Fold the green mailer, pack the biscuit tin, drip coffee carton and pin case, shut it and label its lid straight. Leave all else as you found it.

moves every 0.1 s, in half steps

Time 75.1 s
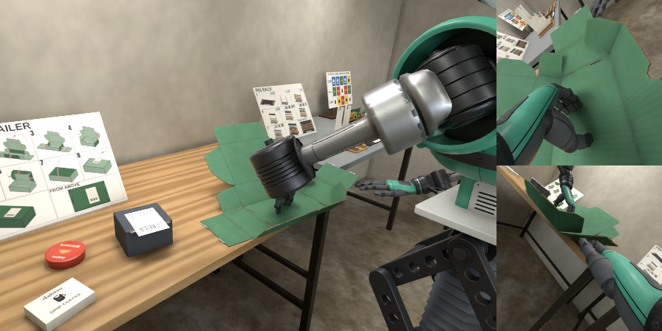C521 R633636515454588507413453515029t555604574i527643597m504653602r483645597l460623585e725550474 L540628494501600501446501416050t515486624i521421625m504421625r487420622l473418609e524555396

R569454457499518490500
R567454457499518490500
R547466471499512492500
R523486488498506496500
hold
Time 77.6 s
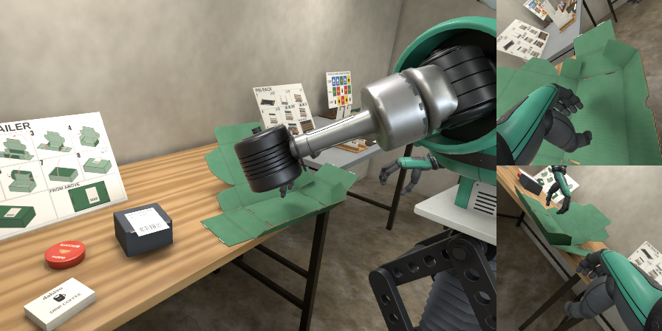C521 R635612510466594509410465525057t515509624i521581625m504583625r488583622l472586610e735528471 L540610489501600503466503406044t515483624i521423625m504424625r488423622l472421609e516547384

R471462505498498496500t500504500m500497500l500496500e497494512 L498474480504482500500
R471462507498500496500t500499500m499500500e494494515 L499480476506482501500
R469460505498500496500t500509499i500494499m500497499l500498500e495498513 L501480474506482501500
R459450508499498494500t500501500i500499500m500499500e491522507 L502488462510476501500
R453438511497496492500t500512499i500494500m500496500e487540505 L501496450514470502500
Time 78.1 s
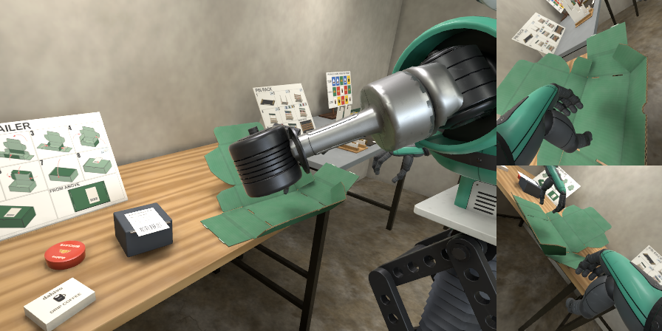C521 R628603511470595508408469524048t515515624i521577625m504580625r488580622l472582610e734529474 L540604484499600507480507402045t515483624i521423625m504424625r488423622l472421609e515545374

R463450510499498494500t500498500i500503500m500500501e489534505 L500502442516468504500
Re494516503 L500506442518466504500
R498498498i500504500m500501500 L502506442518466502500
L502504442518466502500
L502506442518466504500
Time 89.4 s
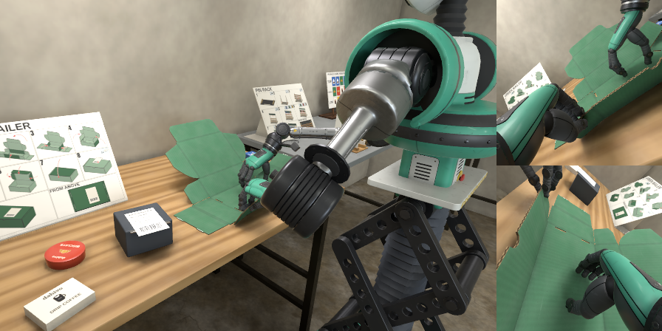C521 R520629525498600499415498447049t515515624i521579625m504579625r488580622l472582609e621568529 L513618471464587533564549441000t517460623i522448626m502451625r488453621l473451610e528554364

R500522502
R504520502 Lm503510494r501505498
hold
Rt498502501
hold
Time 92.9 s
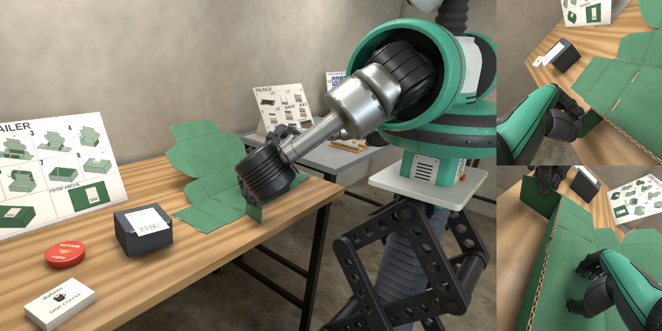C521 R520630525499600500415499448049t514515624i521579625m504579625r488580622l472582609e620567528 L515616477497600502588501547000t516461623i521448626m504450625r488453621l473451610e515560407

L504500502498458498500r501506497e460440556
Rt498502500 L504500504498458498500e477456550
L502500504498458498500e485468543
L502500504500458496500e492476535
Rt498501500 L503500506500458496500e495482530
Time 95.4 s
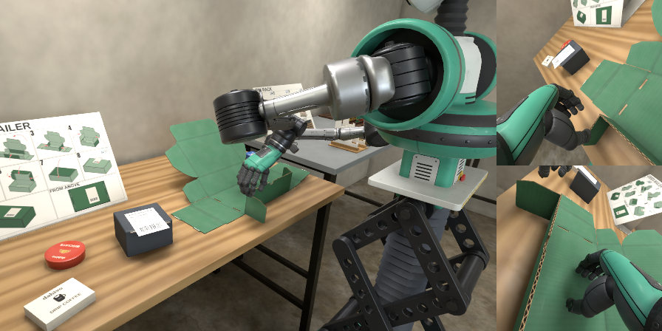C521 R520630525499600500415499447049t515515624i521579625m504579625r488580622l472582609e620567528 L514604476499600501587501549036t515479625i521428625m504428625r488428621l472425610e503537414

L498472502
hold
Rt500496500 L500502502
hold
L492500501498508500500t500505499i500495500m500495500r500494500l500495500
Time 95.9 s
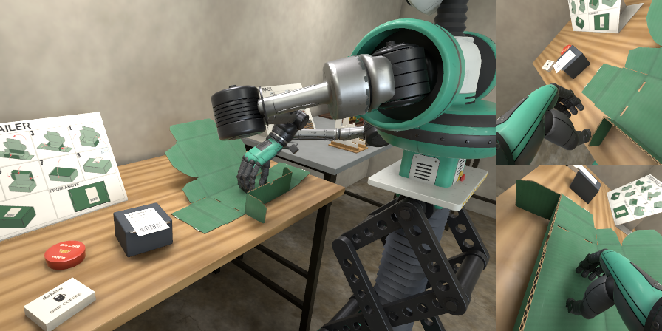C521 R520630525498600500415499447049t515515624i521579625m504579625r488580622l472582609e619567528 L514600476499600501589500546036t515478625i521428625m504428625r488428621l472425610e502536413

L479498504500522502500t500507499i500493500m500493500r500492500l500493500e494480485
L472496503500534502500t500507500e491472475
L470496503500538502500
Rt500495501 L468496503500538502500
L467496505500538502500
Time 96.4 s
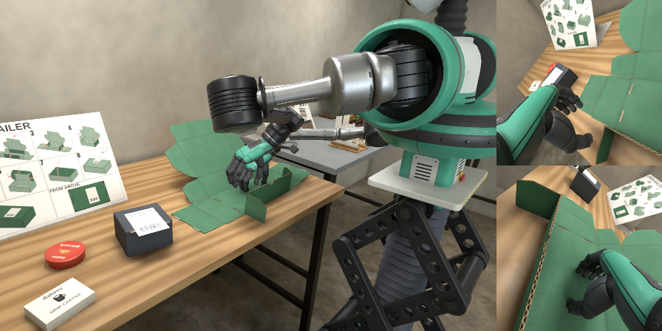C521 R520630525498600500415499447049t515515624i521579625m504579625r488580622l472582609e620568528 L507599477497600501598502518050t515486624i521421625m504421625r488420621l472419610e500531407

L467496505500538504500
L470496503500538504500
L469496505502538502500
Rt500495501 L469496505502538502500
L470496503500538502500e503478452
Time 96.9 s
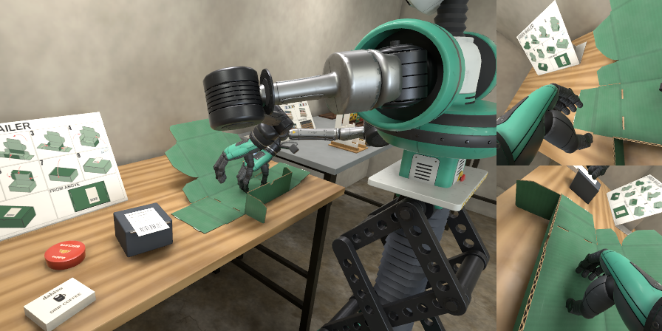C521 R519630525498600500415499447050t515515624i521579625m504579625r488580622l472582609e620567528 L499598477495600503599505484050t515486624i521421625m504421625r488420621l472419610e500526396

L468496503500538502500e505476456
L467496505502538502500
L467496505502538502500
L467496505502538502500
L463498504502538502500
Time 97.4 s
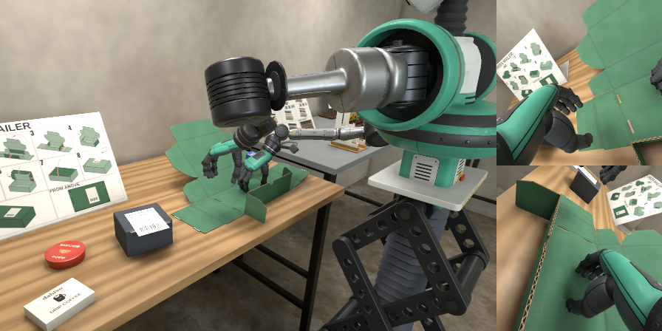C521 R519630525498600500415499447050t515515625i521579625m504579625r488580622l472582609e619567528 L491597478495600505587507451050t515486624i521421625m504421625r488420621l472419610e502522385

L457500507504538498500
L447502510507536495500
L434506517511528489500
L419512523518514480500
L412518529521502472500
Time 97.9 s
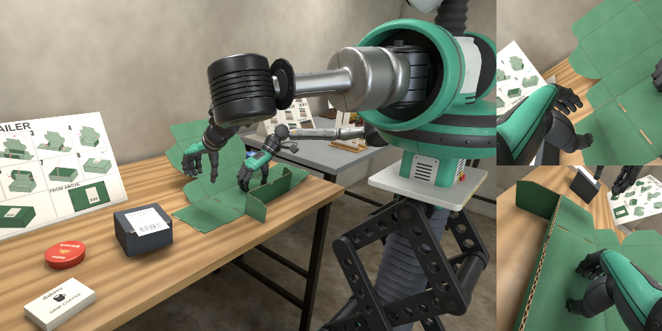C521 R519630525498600500415499447050t515515625i521579625m504579625r488580622l472582609e619567528 L475599482506599515574505433050t515486624i521421625m504421625r488420621l472419610e504520380

L410520531524496468500e486496539
L416532531521494470500
L424554532519494476500
L442578534514494481500
Rt501494500 L456592533511496489500
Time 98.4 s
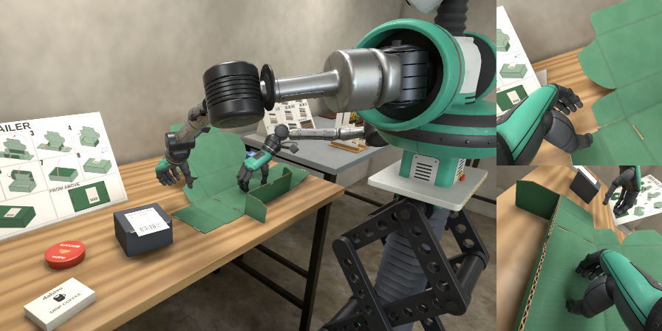C521 R519630525498600500415499447050t515514625i521579625m504579625r488580622l472582609e620567528 L458611490526592530577500436050t515486624i521421625m504421625r488420621l472419610e500524394

L482588536507498495500
L510570541
L527548549502498498500
L535540552
L534526536498498500500e498488538
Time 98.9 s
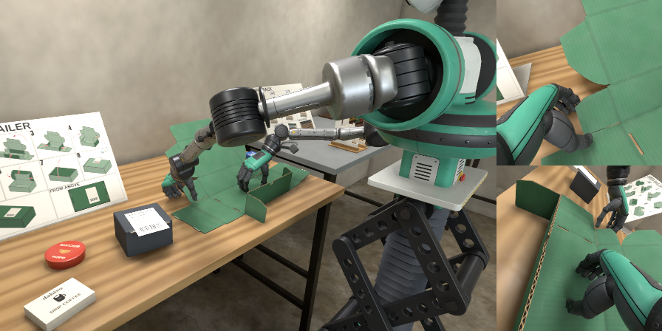C521 R519630525498600500415499447050t515514624i521579625m504579625r488580622l472582609e619567528 L462626501527590533577500436050t515486624i521421625m504421625r488420621l472419610e502537407

L529498509498500504500e485448523
Rt500495501 L522476486496500504500e484432496
L529470477494500501500e489458471
L537470478494500503500e498488445
L540468482493500505500
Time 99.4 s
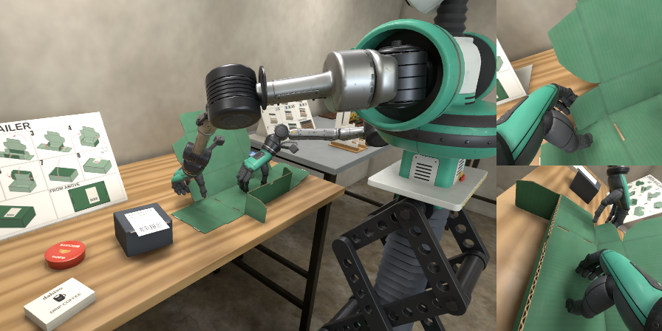C521 R519630525498600500415499447050t515514624i521579625m504579625r488580622l472582609e619568528 L469620497524593529577500436051t515486624i521420625m504421625r488420621l472418610e500527404

L548468487493500507500
L553470498491502507500i500501501
L555476508489506509500
L552480526489514511500
L544488539487520511500i500502500
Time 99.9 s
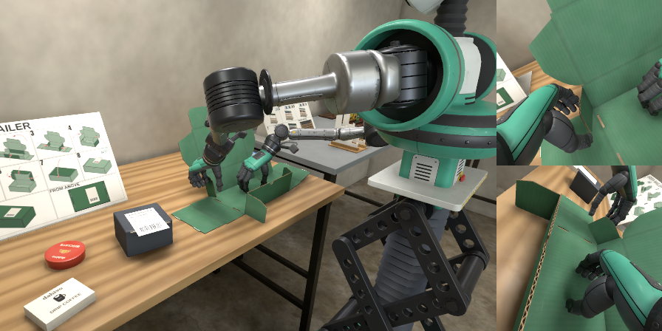C521 R519630525498600500415499447050t515514624i521579625m504579625r488580622l472582609e619568528 L481614497518596521575501434051t515486624i521420626m504421625r488420621l472418610e500527397

L533496550487522511500
L520504553489520511500e496494560
L501506528495510506500i500501499
L470504479502494496500
L450492438507486493500i501499499
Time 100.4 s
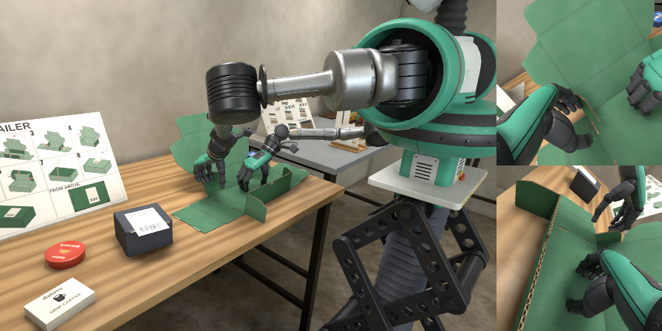C521 R519630525498600500415498447049t515515625i521579625m504579625r488580622l472582609e619567528 L482613501515598514569500427049t515486624i520422625m504421625r488420621l472418610e500526404

Rt500495500 L451468432507486493500
L466440444504492496500i500499500
L487416456500496498500e507454438
L499422470
L504456484
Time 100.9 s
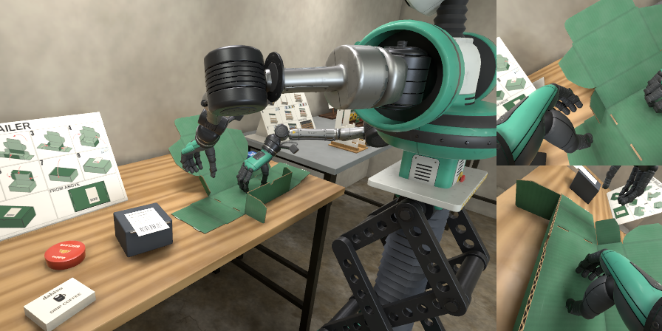C521 R520630525498600500415499447050t515514624i521579625m504579625r488580622l472582609e620568528 L477597489516597518573501431050t515486624i521421625m504421625r488420621l472418610e501518388

hold
Rt500496501 L498502502
hold
Li500499501
Lt500505501i501493502m500496501r500505499l500501500
Lt500514501i502487502m501488502r500521490l502514498
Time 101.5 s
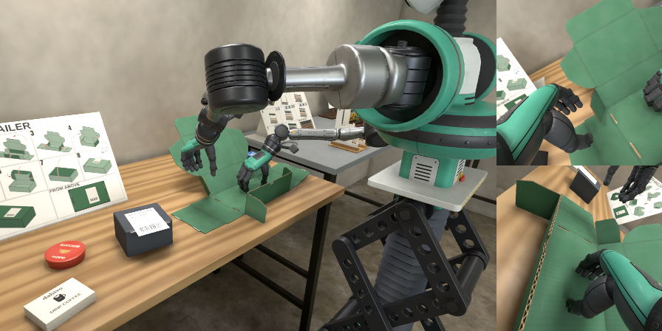C521 R519630525498600500415499447049t515515624i521579625m504579625r488580622l472582609e620568528 L477597489517597518572500431052t515487625i521419626m504420625r488421621l472419610e501517387

Rt501496501 Lt500522499i502479499m502479501r501535471l505534486
Lt500521497i502480497m502478499r502534456l506540465
Lm502484498r502519457l504527457
Lt500507499m501492499r501506476l502510467
hold
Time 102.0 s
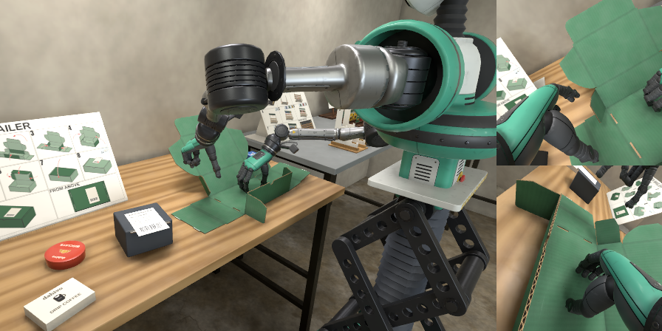C521 R519630525498600500415499447049t515515625i521579625m504579625r488580622l472582609e620568528 L477597489517597518572500431096t515512623i523395624m506394625r490460571l478462567e501517387

Lr500500498
Lr500500498l501500498
Lr500500498l500500498
Rt500496500 Lr500500498
Ll500500498
hold
Lr500499499
hold
Rt500496500 L498500504500508502500t500489502i500510502m500506500
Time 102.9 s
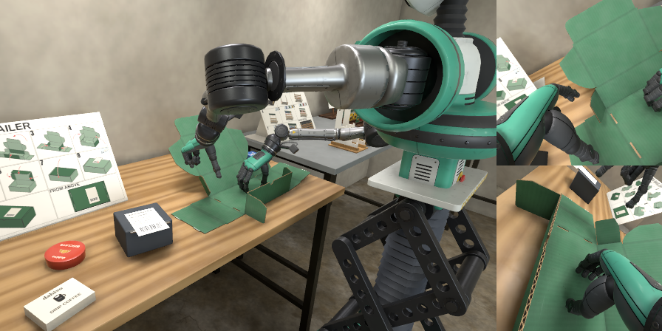C521 R519630525498600500415499447050t515514624i521579625m504579625r488580622l472582609e620568528 L477597489517597518572500431096t515513623i523394624m506394625r490460566l479461560e501517387

L497500510500524504500t500483502i500516502m500511500
L497498514499534508500t500484501i500515501m500512500
L494498515501538508500t500489500i500511500m500512500
L494498515501540508500t500490500i500510500m500512500
L497498514499540508500i500510500m500512500
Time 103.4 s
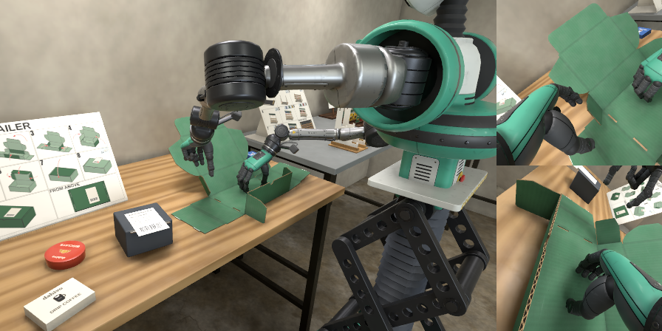C521 R519630525498600500415499447050t515514624i521579625m504579625r488580622l472582609e620568528 L476596491515598513551504414066t515493624i523414626m506410625r490460566l479461560e501516390

Rt501496501 L497498514499540508500t500493500i500504500m500510500
L497498514499540508500i500503500m500505500
L496498516501540508500t500501500m500501500
Rt501497501 L497498514501540508500t501491499i500507499m500504499r500500498l500499498
L497500514499540508500t500499500i500501500m500502500r500500499l500499500
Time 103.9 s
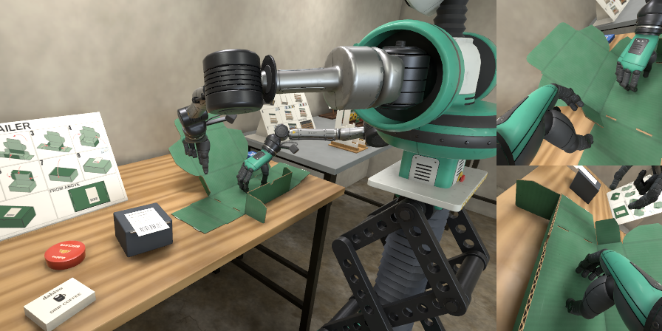C521 R519630525498600500415499447050t515514624i521579625m504579625r488580622l472582609e620568528 L475596494512599508518506402051t515487625i523421626m506419625r490460566l479461560e500520394

L497498514499540508500t500492499i500504499m500505499l500500499
L496498516499540508500t499503500i500497500m500499500r500500501l500500501
L497498514501540508500e496508534
L497498514501538508500e499506532
L495498513499538510500t500502500
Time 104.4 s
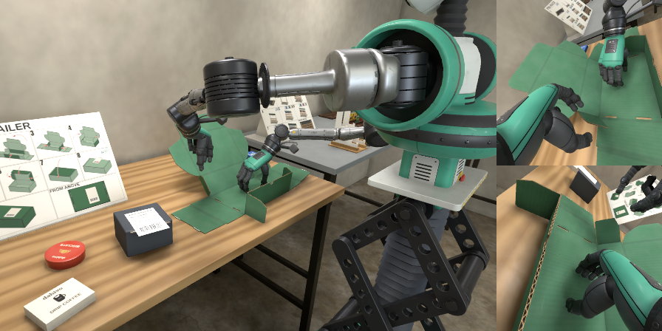C521 R519630525498600500415499447049t515515624i521579625m504579625r488580622l472582609e620567528 L475595497507600505483506402049t515485624i523421625m506421625r490460566l478461560e499523401

Rt500496501 L497502514499540510500
L496500516499540508500
L497500514499538508500
L497500514499538508500
L495504513499540508500
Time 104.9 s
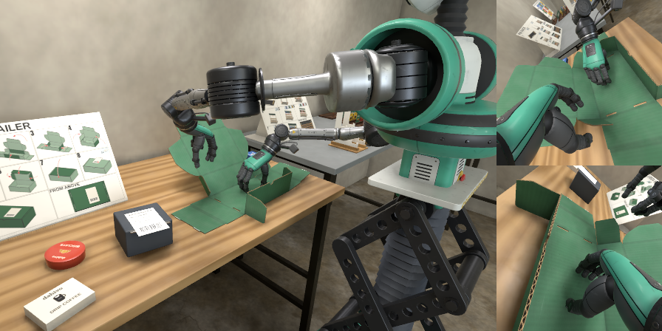C521 R519630525498600500415499447049t515515625i521579625m504579625r488580622l472582609e619567528 L474595500500600503450503414050t515486624i523421625m506421625r490460566l478461560e500526411

L495510513499540508500
L497522512499532506500
L499540508500522504500
L497552506500512502500
L498558504500504502500e511520527
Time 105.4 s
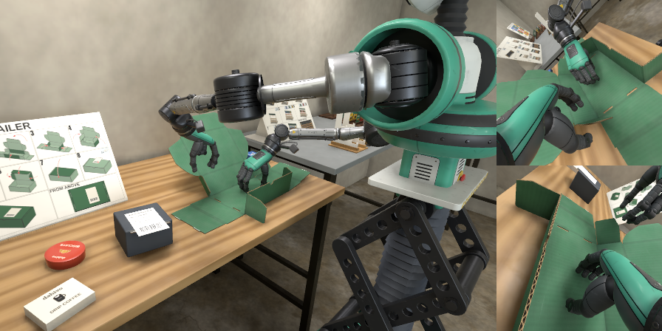C521 R519630525498600500415499447049t515515625i521579625m504579625r488580622l472582609e619567528 L473602503497600504430500429050t515486624i523421625m506421625r490460566l478461560e502531423

L498560502
L500560502
L500548502
Rt500495500 L500524504
L498506502
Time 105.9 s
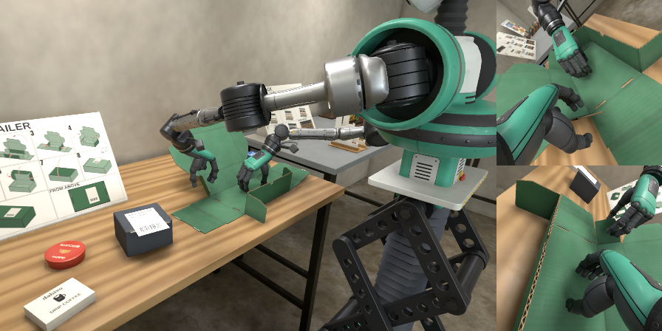C521 R519630525498600500415499447049t515515625i521579625m504579625r488580622l472582609e619567528 L473614503496600503430500429050t515486624i523421625m506421625r490460566l478461560e505536428

hold
hold
hold
L498502504
L495502506
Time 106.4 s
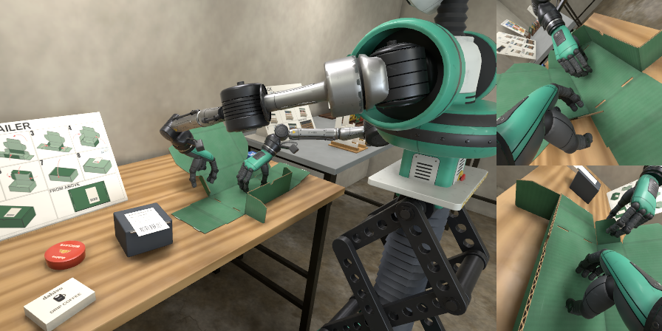C521 R519630525498600500415499447050t515514624i521579625m504579625r488580622l472582609e619567528 L473614503496600503430500429050t515486624i523421625m506421625r490460566l478461560e505536428

hold
hold
hold
L502500504t500495500i500505500m500504500
Rt500496501
L504500504t500495500m500504500
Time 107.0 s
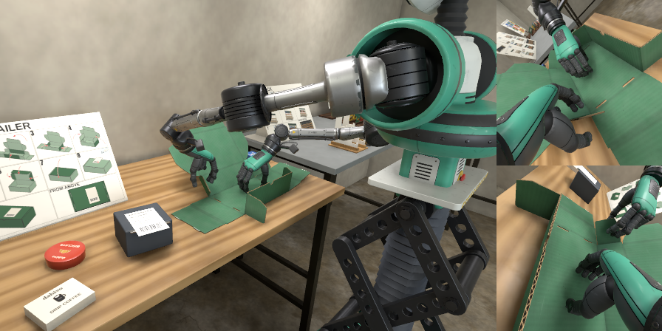C521 R519630525498600500415499447050t515514624i521579625m504579625r488580622l472582609e619567528 L473614503496600503430500429046t515484624i523423625m506422625r490460566l478461560e506536429

L504500504t500496500i500505500m500504500
L504500504t500496500i500505500m500504500
Rt500496500 L502500504m500504500
L502500504t500496500i500505500m500504500
L504498504t500496500i500504500m500504500
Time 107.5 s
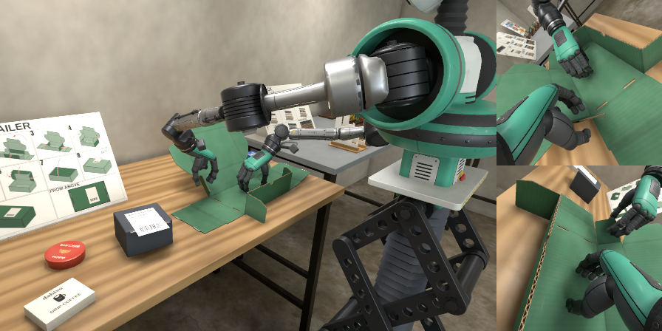C521 R519630525498600500415499447050t515515624i521579625m504579625r488580622l472582609e619567528 L474614504496600503430499429034t515478624i523430625m506428625r490460566l478461560e506536429

L504498504t500496500i500505500m500504500
L504500504t500496500i500505500m500504500
L504500504t500496500i500505500m500504500
L504500504t500496500i500505500m500504500
L502500504t500496500i500505500m500504500
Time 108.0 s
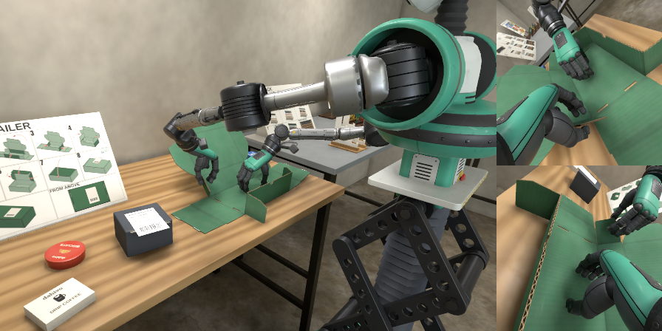C521 R519630525498600500415499447050t515514624i521579625m504579625r488580622l472582609e619567528 L475613505496600503430499429020t515472624i523438625m506435625r490460566l478461560e505536428

L504500504t500496500i500505500m500504500
L504498504t500496500i500505500m500504500
L504500502t500496500i500505500m500504500
L512504497t500495500i500505500m500504500
L521510490498500498500t500495500i500505500m500504500
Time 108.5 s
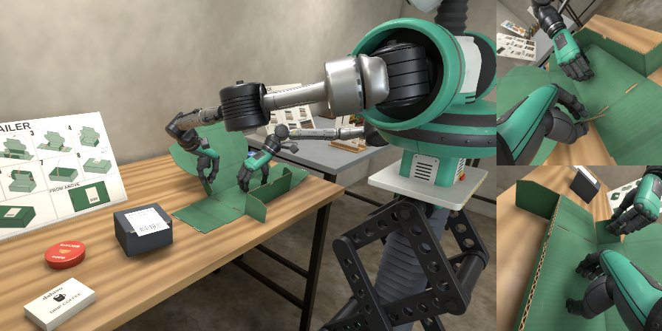C521 R519630525498600500415499447050t515515624i521579625m504579625r488580622l472582609e619567528 L477613505496600503430499429008t515466624i524445626m506441625r490460566l478461560e505536426

L524512486t500495500i500504500m500504500
Rt500497501 L524514486t500495500m500504501
L524514486498500498500t500500499m500504501
L525516489t500500499m500505500
L523518490496500496500t502483494i498509496m500506496r500500499l501500499e497498490
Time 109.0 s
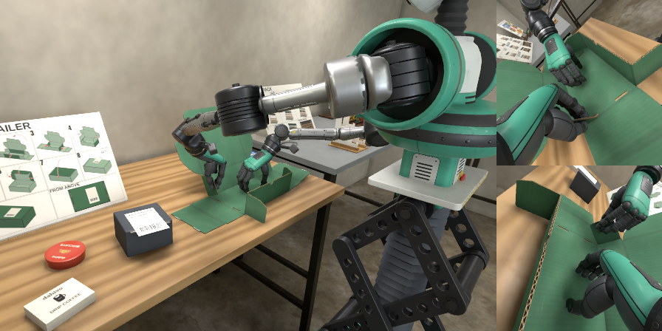C521 R520630525498600500415499447049t515515624i521579625m504579625r488580622l472582609e619567528 L483617501497600502430500429002t514464624i524449626m506447626r490460566l478461560e503536420

L521520494496500496500t505466485i496516493m499512492r500500497l501500497
L515520496496500496500t508456475i494521489m498517488
L511524495r500500497
Rt501496501 L502528496t508459475i497524487r500499497l501500498
L500530498498500498500i495523488m498516490r500499498l501499498
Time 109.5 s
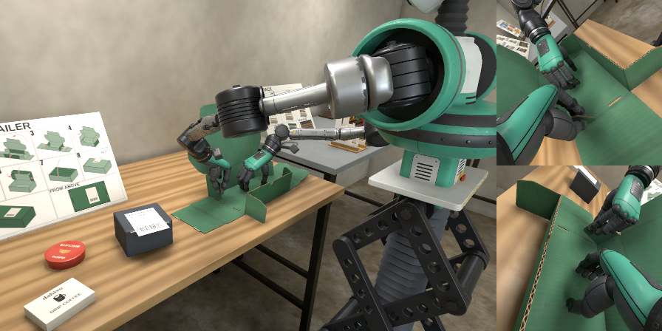C521 R520630525498600500415499447049t515516624i521579625m504579625r488580622l472582609e619567528 L487620500499600501430500429000t515461624i523450626m507449624r490459560l479461556e503537419

L498526500m498515491r500499498l500499498
Li494522488m498516490r500499498l500500498
Rt502494500 Lr500499498l500500498
Rt503494500
Ll500499498
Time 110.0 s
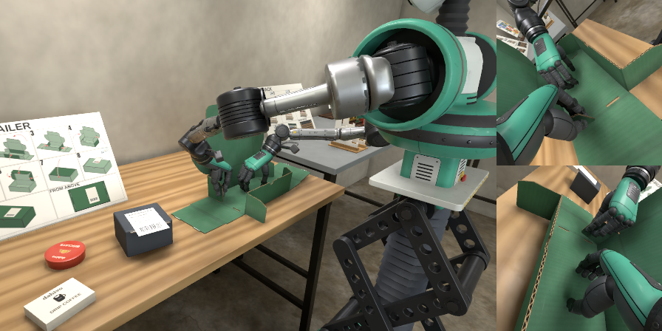C521 R520630525498600500415498447049t514516624i521579625m504579625r488580622l472582609e620567528 L488621500499600501429500429000t515461624i523450626m506449623r490456556l479460553e504538419

Rt503494501 L492516501
R506512505
R509474511496510500500
R510430515496520500500t504493501 Ll500499499
R510394521498524502500t501499500
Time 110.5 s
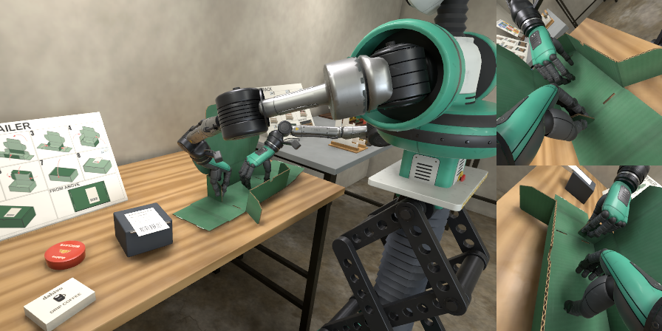C521 R521626526499600499413498451053t516511625i521579625m504579625r488580622l472582609e623567531 L487622500499600501430500429000t515461624i524449626m506449623r490456556l478459552e504538420

R516394522500526504500t499503499
R526418535499530508500t498504499
R537448546497534512500t498503499
R546476557496536516500
R552492562496536518500e583520491
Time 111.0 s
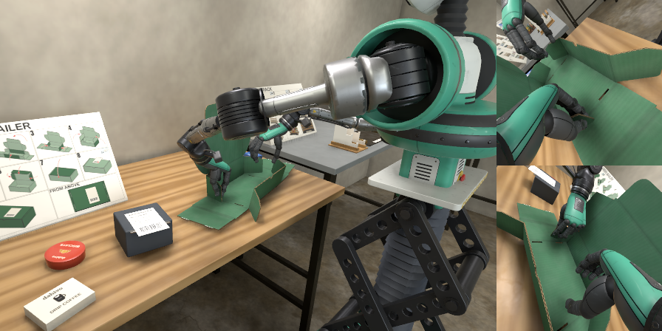C521 R529605536489599500403490479050t515514624i521579625m504579625r488580622l472582609e639567536 L487622500499600501430500429000t515461624i523449626m506449623r490456555l478458551e504538420

R552500562498536518500e578532470
R550500562498536518500e566540451
R550500562498536518500e557542438
R550502562500536518500e546542429
R550510562500536516500e535540419
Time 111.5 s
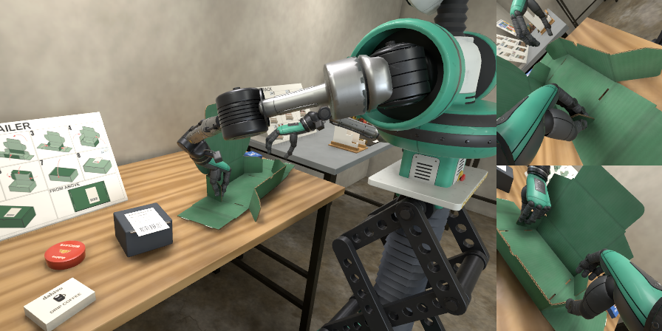C521 R540604550475597504403475507050t515514624i521579625m504579625r488580622l472582609e655577524 L487622500499600501430500429000t515461624i523449626m506449623r490456555l478458551e504538420

R546522557498536516500e520540412
R530556541499528512500e494538403
R512590519502520504500e472534404
R489586493502512500500e466522426
R475558473e471512451
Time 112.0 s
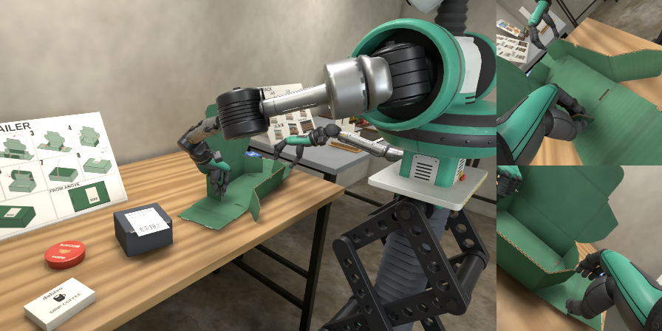C521 R548617560467594511411465531051t515514624i521580625m504579625r488580622l472582609e654585502 L487622500499600501430500429000t515461624i523449626m506449623r490456555l478458551e504538420

R468530462500502498500e474508465
R467516456
R463508454i501495500
R461500455
R462498458i500498500
